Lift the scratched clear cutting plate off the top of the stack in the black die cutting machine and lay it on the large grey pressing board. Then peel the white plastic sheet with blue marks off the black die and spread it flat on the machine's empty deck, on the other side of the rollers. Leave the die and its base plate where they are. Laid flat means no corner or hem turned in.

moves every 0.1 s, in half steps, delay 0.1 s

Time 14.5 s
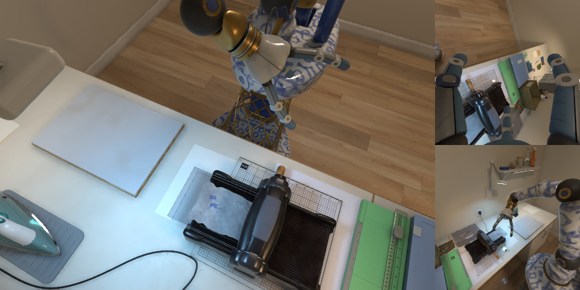C559 R548602349581558490518459411142t500418647i571541647m429541647e531536422

hold
R492504501502504497500t500506500i495497500m505497500
R476512501506510492500t500512500i490494500m510494500
R460522502511514489500t500511500i490494500m510494500
R449530503514520485500t500509499i491495499m509495499
R442536503516524482500t500506500i491495500m509495500
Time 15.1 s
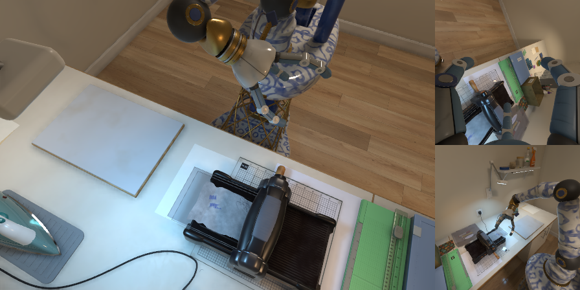C559 R541606349584552485505465407120t500431647i559534647m441534647e526538420

R435538505518526481500t500505500i490495500m510495500
R431542504520526480500t500506500i490494500m510494500
R432544503520526480500t500507500i490494500m510494500
R434546504519526482500t500508500i490494500m510494500
R435548505518528481500t500508500i490494500m510494500
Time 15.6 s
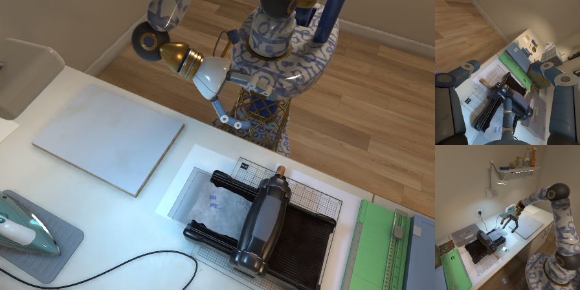C559 R521619350588538471474486404087t500443647i543525647m457525647e513546415

R434550504518528481500t500508500i490494500m510494500
R434554504519528479500t500508500i490494500m510494500
R434558504520528480500t500508500i489494500m511494500
R434558504519526482500t500511500i489494500m511494500
R434560504519526482500t500512500i489494500m511494500
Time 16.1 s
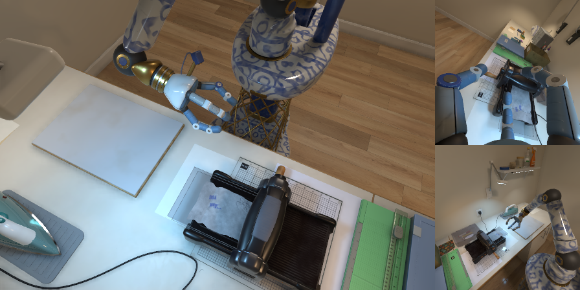C559 R504632350585529456452507412058t500455647i529517647m471517647e498558412

R434564504520528480500t500512500i489494500m511494500
R435568505520528480500t500512500i490494500m510494500
R435568505518528481500t500513500i495497500m505497500
R435570505518528481500t500513500i496497500m504497500
R434574504519528482500t500507500i498499499m502499499
